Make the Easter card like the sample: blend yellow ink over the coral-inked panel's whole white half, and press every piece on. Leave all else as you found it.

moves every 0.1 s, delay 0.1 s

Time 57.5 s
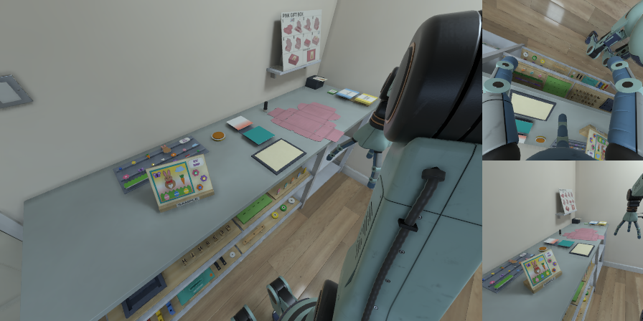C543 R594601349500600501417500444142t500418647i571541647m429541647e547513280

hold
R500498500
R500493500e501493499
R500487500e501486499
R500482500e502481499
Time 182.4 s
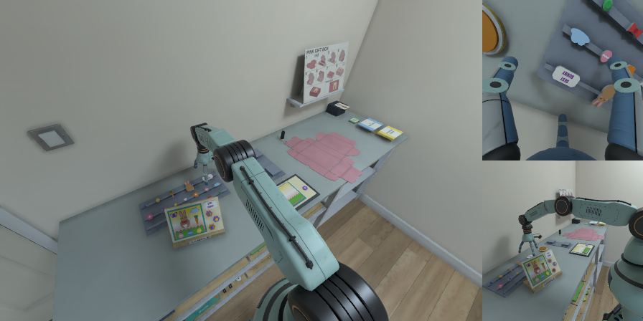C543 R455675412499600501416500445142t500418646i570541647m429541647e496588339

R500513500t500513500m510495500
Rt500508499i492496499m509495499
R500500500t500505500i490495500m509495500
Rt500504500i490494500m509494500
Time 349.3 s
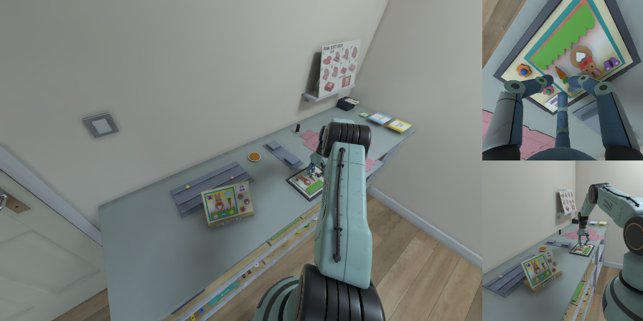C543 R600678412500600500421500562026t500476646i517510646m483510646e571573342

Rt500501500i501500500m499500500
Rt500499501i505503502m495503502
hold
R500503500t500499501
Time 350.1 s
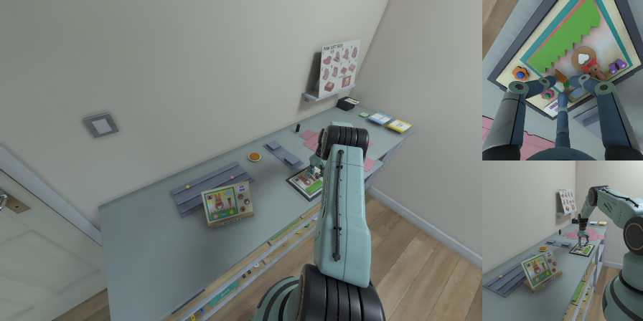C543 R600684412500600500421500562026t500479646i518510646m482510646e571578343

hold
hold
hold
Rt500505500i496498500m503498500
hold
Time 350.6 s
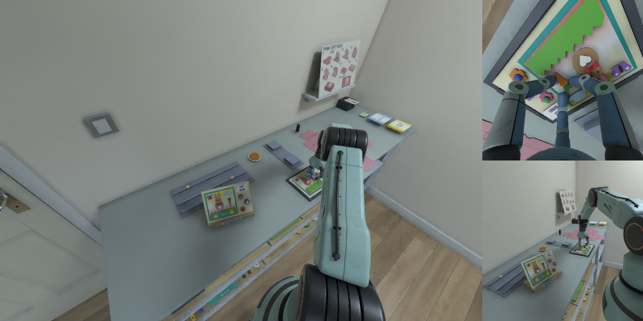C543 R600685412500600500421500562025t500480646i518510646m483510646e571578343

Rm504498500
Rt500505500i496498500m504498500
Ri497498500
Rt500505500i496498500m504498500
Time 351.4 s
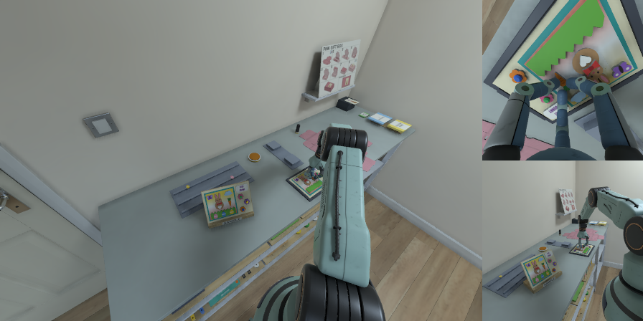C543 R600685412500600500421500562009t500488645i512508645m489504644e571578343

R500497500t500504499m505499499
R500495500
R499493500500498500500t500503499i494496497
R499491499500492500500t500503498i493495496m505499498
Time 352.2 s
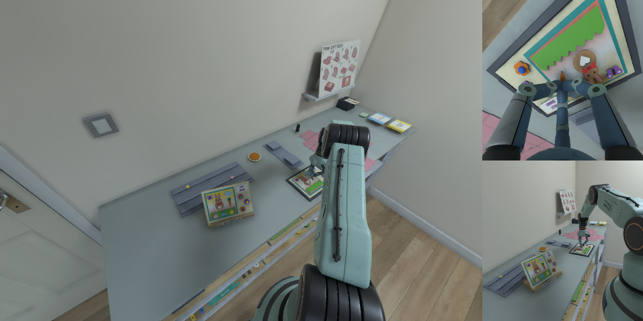C543 R600681412500600500415500552001t500492646i507504645m492504645e571575342

Rt500500502i501500503m499501503
hold
Rt500502501i499499502m500500502
Rt500504501i497498501m503499501
Rt500504500i496498500m504498500
Rt500504498i495497497m504498498
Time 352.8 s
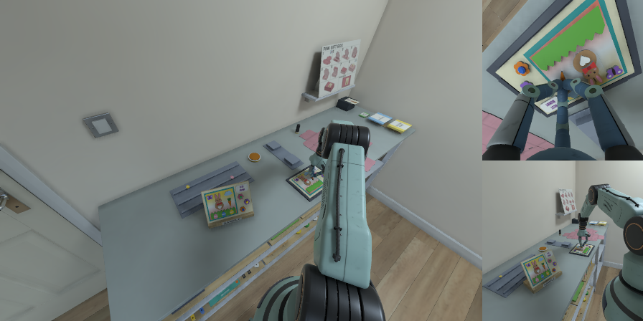C543 R600681412500600500415500552000t500493648i507504648m493504648e571575342

Rt500506497i493496496m506496497
Rt500505498m505497497
R500499500t500498499i501500499m499500499
R500498500t500488499i510505499m490506499
R500497500t500483500i515508500m486508500
R500497500t500485500i514508500m487508500
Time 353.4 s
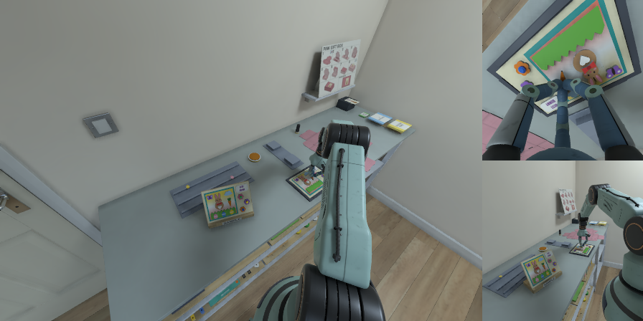C543 R600680412500600500415500552009t500487647i510506646m489506646e571574342

R500498500
R500499500
hold
hold
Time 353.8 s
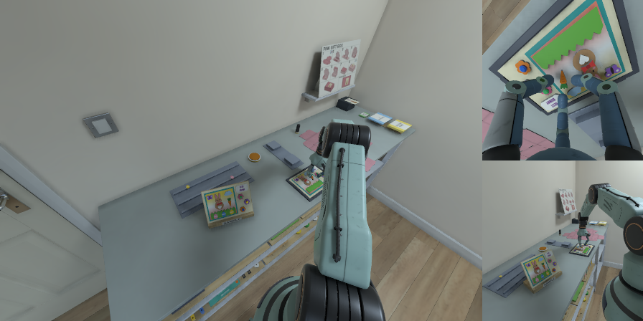C543 R600679412500600500415500552034t500475647i522513647m478513646e571574342

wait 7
R499493507500502500500
R499488513500504500500
R499491510
R500497504500501500500
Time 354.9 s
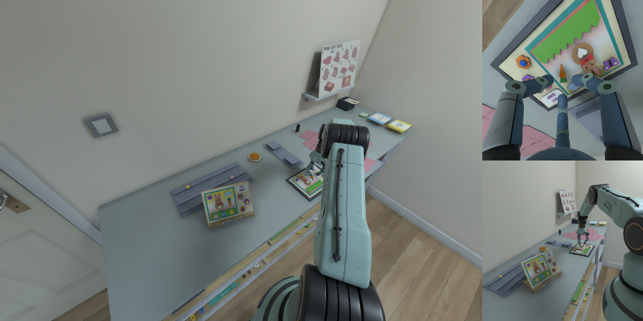C543 R600676415500600500416500555034t500475647i522513647m478513646e570575343

R500500500
hold
R500500500
hold
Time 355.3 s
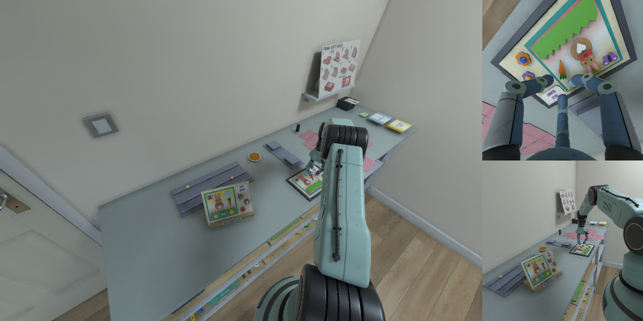C543 R599676415500600500417500555034t500475647i522513647m478513646e570576343

Rt500492503i507504503m493504503
Rt500476505i523513505m477513505
Rt500458503i539522503m463521503
Rt500456498i541524497m460523498
Rt500466495i529517495m470517495
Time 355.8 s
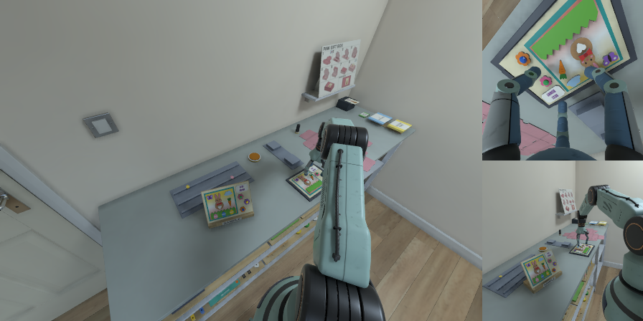C543 R599676415500600500417500555112t500436651i556532651m446531651e570576343

Rt500483496
Rt500492498
Ri502501499
Rt500501500i499499500m501499500
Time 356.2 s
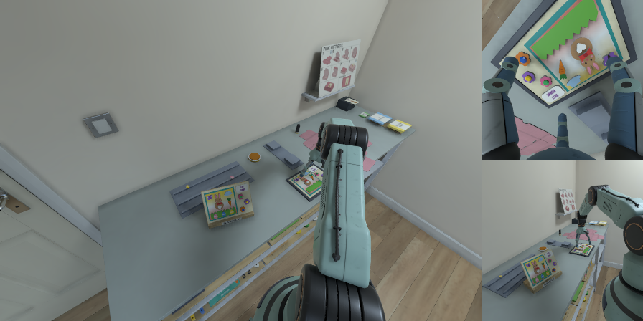C543 R599676415500600500417500555142t500418647i570541647m430540647e570576343

Rt500513500i490494500m510494500
hold
Rt500510499i492495499m509495499
Rt500506499i492496499m509495499
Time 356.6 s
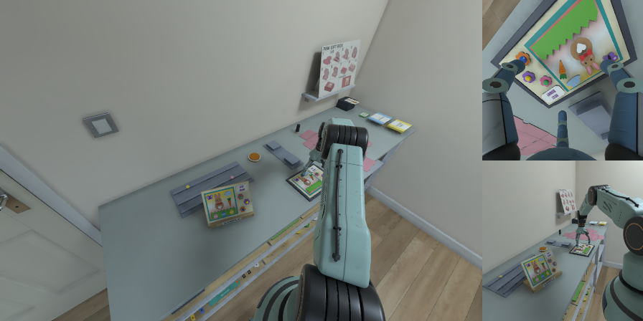C543 R599676415500600500417500555123t500431647i560535647m440534647e570576343

Rt500505499i491495499m509495499
Rt500505500i490495500m510494500
Rt500506500i490494500m511494500
Rt500508500i489494500m511494500
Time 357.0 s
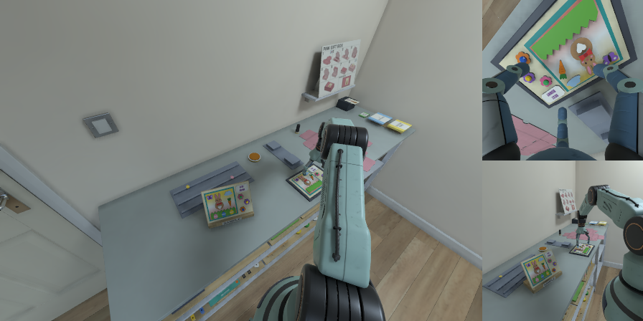C543 R599676415500600500417500555098t500438647i548528647m453527646e570576343

Rt500508500i490494500m511494500
Rt500508500i490494497m511494495
Rt500508500i490494493m511494492
Rt500509500i490494490m512493487
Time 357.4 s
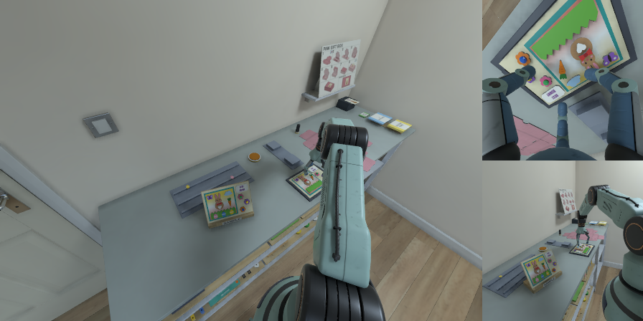C543 R599676415500600500417500555074t500447647i537521644m465520642e570576343

Rt500510499i489494489m510494490
Rt500512493i490494492m509495494
Rt500512490i491494496m509495498
Rt500512488i492495499m509495500
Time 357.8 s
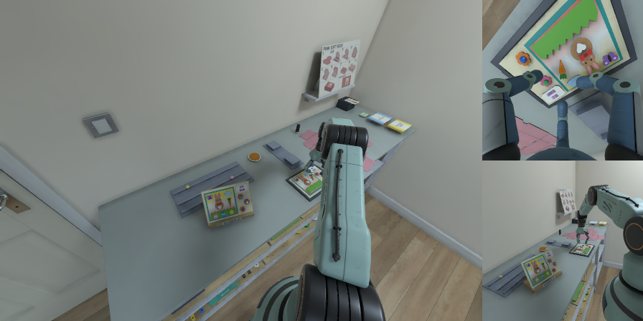C543 R599676415500600500417500555046t500462641i524514633m477513633e570576343

Rt500511492m505497500
Rt500509496i495497500m504498500
Rt500507499i496498500
Rt500505500
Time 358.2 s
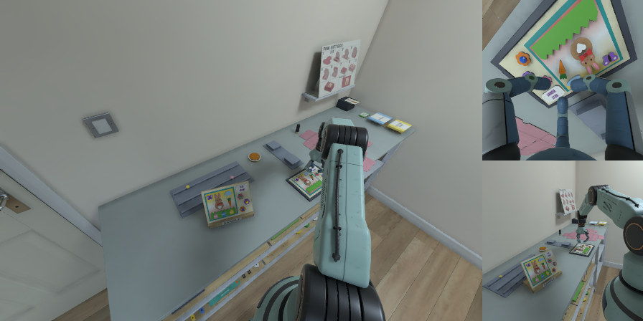C543 R599676415500600500417500555028t500474633i518510633m483510633e570576343

Rt500504500
Rt500503499i498499499m501499499
Rt500505498i495497497m505497497
Rt500502500i499500500m501499500
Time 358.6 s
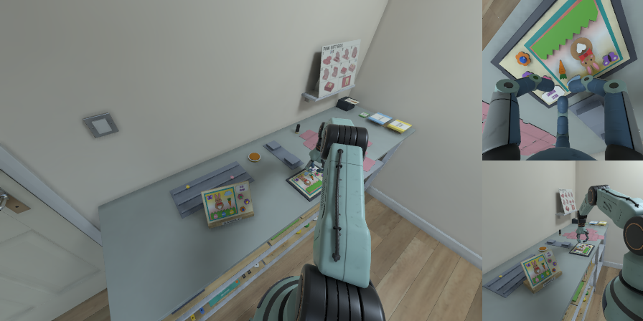C543 R599676415500600500417500555022t500479632i515509632m485509632e570576343

Rt500503499i496498498m504497498
Rt500501501i502501501m498501501
Ri502501501
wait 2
R500501500m499501501
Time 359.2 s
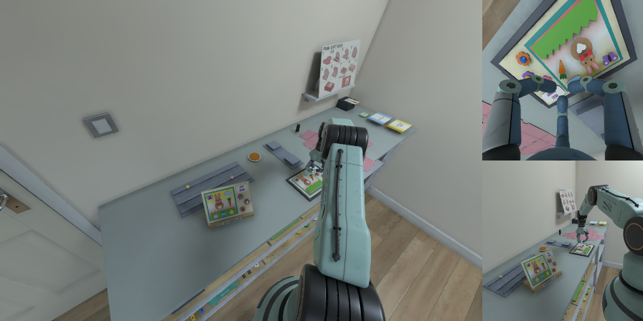C543 R599676415500600500417500555020t500481633i515509633m485509632e570576343

R500502500
R500503500
R500504500
R500504500
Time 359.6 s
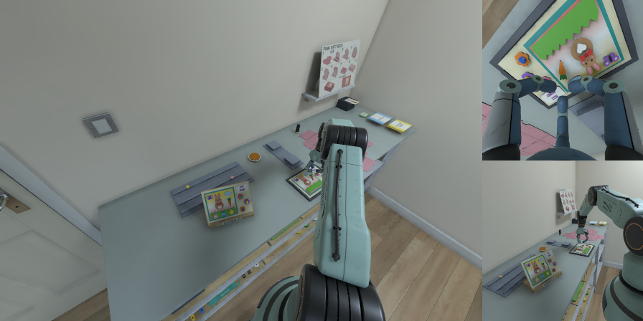C543 R599677415500600500417500555021t500481633i516509633m484509633e570576343

R500503500
R500503500
R500503500
R500503500
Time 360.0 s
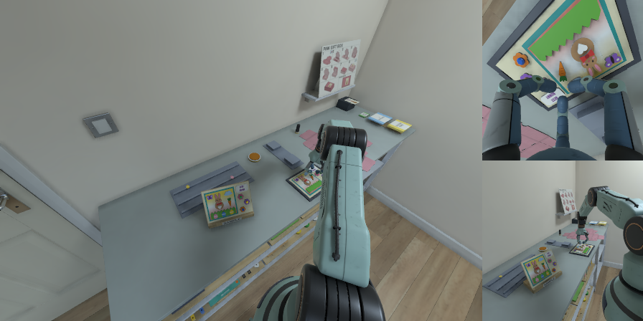C543 R599679415500600500417500555021t500481633i516509633m484509633e571577343

R500503500
R500503500
R500503500
R500503500
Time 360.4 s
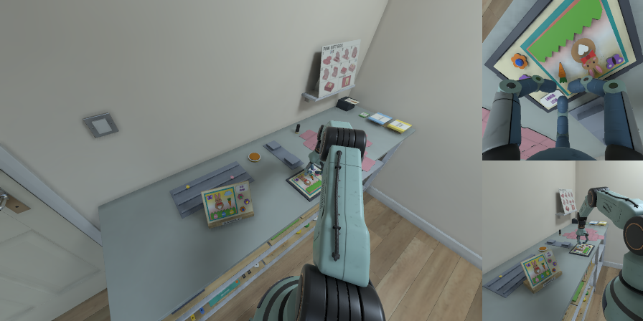C543 R599680415500600500417500555021t500481633i516509633m484509633e571578343

R500503500
R500503500
R500503500
R500503500
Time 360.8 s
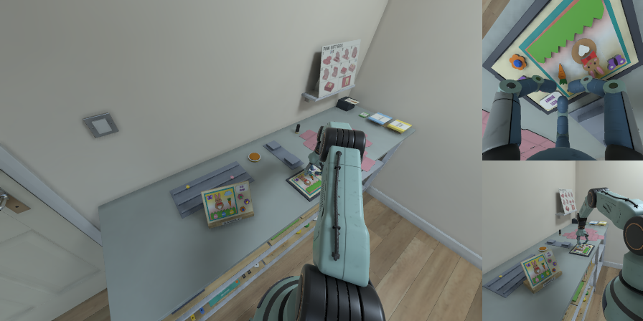C543 R599681415500600500417500555021t500481633i516509633m484509633e571579343

R500503500
R500503500
hold
hold
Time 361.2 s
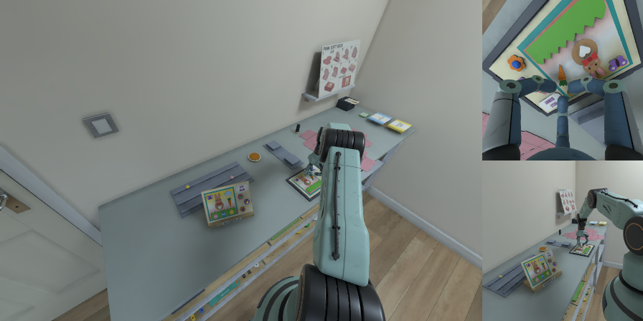C543 R599682415500600500417500555021t500481633i516509633m484509633e571580344

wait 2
R500507501
R500515501
R500516501
R500512500
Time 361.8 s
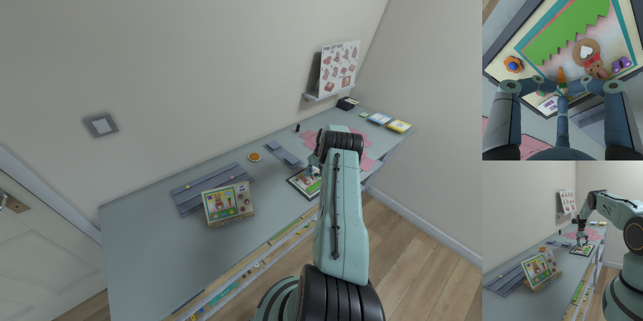C543 R599686415500600500417500555021t500481633i516509633m484509633e571584344

R500506500
hold
Rt500501500
hold
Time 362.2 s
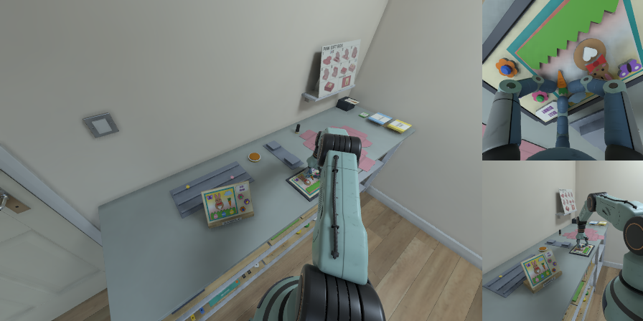C543 R599688416500600500417500555020t500482633i516509632m484509632e571585345

hold
R500500500i501501500
R500499500
hold
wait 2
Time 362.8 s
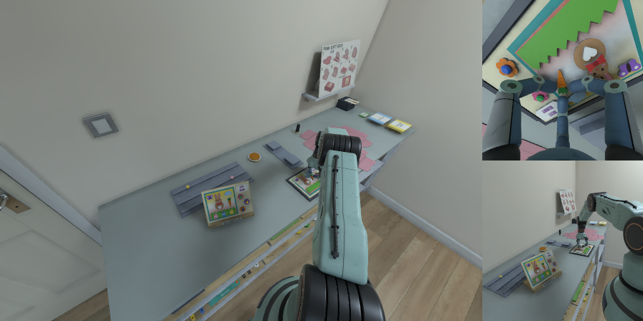C543 R599688416500600500417500555021t500482633i516510633m484509633e571584344

Rt500505500i496497500m504497500
hold
Rt500505500i496497500m505497500
Rt500504500i495498500m505497500
Rt500504500i500501500m505498500
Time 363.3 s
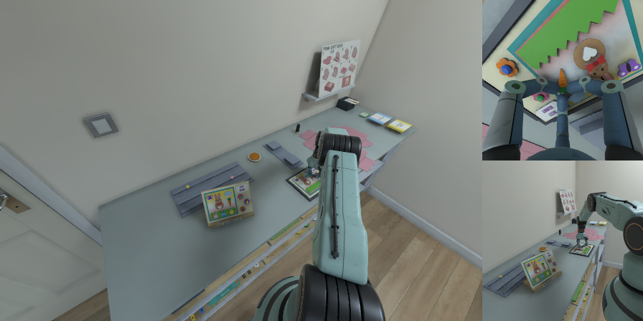C543 R599688416500600500417500555011t500487633i513507633m489506633e571584345

Rt500499500m505497500
R500500500t500501499i498498499m501500499
Rt500503497i494496496m504497496
Rm504498496
R500499499
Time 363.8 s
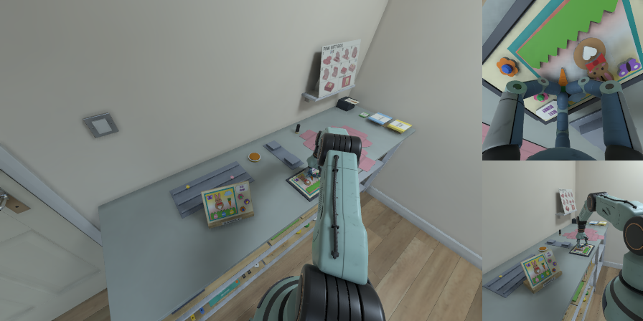C543 R599688416500600500417500555008t500488632i512507632m491505632e571584344

R500497500
R500493500t500504498i494496497m505498497
R496488498500499500500i494496496m506497496
R490482493500497500500t500505497i493495495
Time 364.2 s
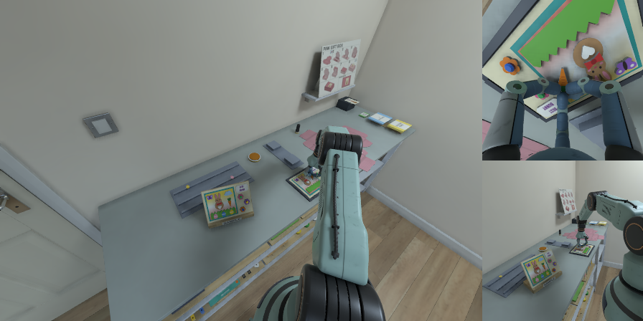C543 R599685415500600500416500555007t500488632i511507633m491505632e571581344

R477483485500492500500i492495495m507496495
R460492475500487500500
R449498468500483500500
R446499466500481500500
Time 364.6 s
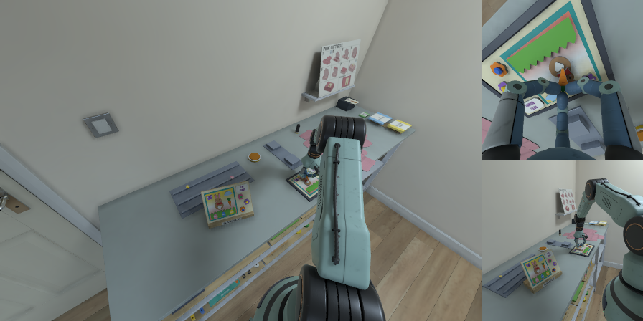C543 R583681405501600501408500539007t500488633i511507633m491504632e562564341

R446500465499481501500t500506496i491494493m508496494
R447501466499482501500t500507495i490494492m509495493
R458505473499485500500t500508494i489493491m510495492
R474514482499491500500t500507496i491494493m509496494
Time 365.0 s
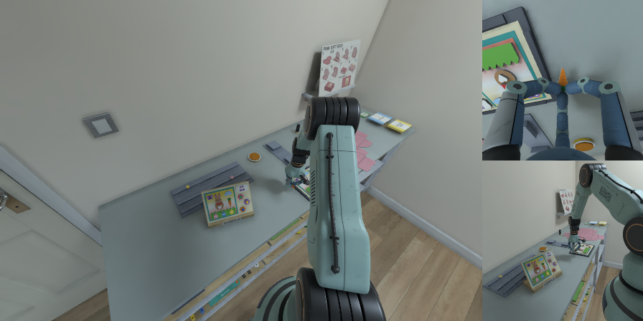C543 R561681392501600501401501513007t500488632i511507633m491505632e550552337

R488516492499496501500t500506496i492495494m508496495
R496509498m507497495
hold
R500500499500500500500
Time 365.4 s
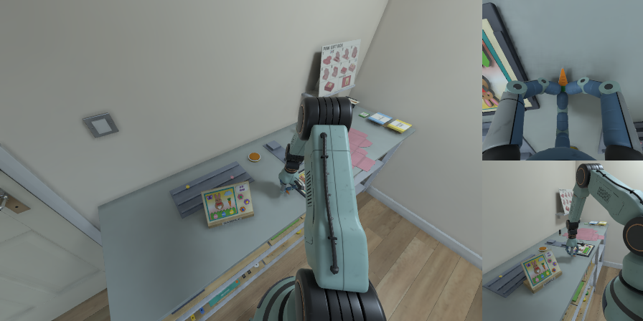C543 R558686389500600500400500509007t500488633i511507633m491505633e548554338

hold
hold
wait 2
R501507502
R501514503
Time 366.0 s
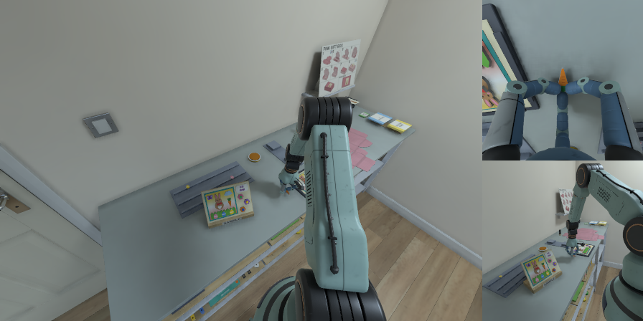C543 R558686389500600500400500509007t500488633i511507633m491505633e548555338

R501513502
R500509501
hold
R500502500
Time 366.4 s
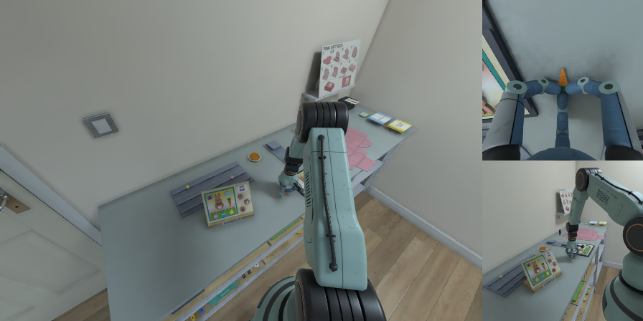C543 R558691390500600500400500509007t500488632i511507633m491505633e548558340

hold
Ri491494493m508496495
Rt500507495i490494492m509496494
Rt500508494i489493491m510495493
Rt500506496i491495494m508496495
Rt500502499i497498498m503499498
Rt500499500i501500500m499500500
Rt500496500i503502500m497502500
Rt500494500i505503500m495503500
Rt500488500i511506500m487508500
Rt500492500i507504500m490506500
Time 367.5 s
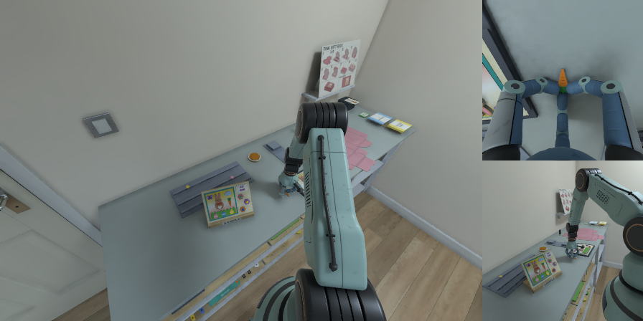C543 R558691390500600500400500509015t500484632i515509632m488507632e549558340

Ri504502500m494504500
hold
hold
R500499500
R500497500
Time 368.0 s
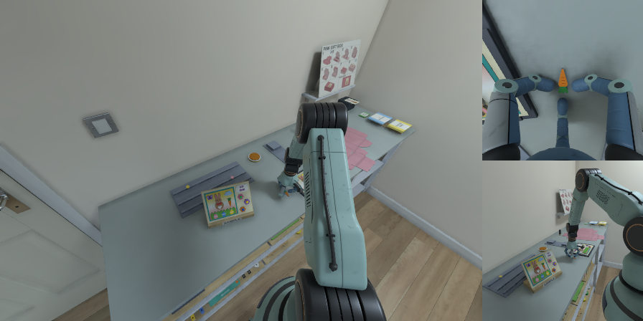C543 R558691390500600500400500509030t500477632i520512632m480512632e548558340

R500496500
R500497500
hold
hold
